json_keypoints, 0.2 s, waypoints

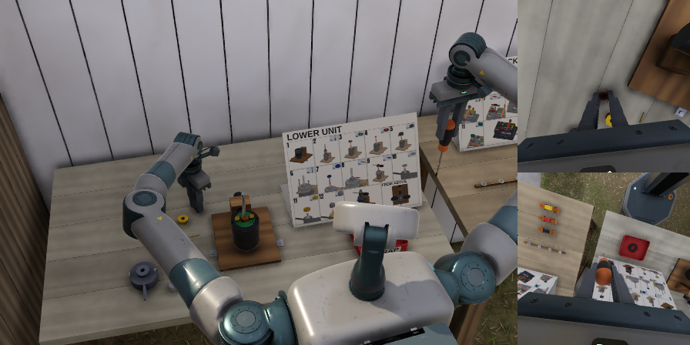R 512 -434 1199, 0 1 -100, -4 100 1, 29. L 768 238 858, 0 0 -100, -91 -42 0, 20. Camera -557 356 2287, 69 -17 -70, -27 -96 -3
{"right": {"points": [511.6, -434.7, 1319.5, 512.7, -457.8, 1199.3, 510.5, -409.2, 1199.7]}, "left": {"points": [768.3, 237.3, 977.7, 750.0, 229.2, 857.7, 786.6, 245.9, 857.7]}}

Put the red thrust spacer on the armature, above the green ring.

{"right": {"points": [511.2, -434.7, 1320.0, 511.7, -443.6, 1199.9, 510.8, -423.5, 1200.1]}, "left": {"points": [756.0, 231.6, 1023.8, 746.9, 228.0, 903.8, 765.6, 235.0, 903.9]}}
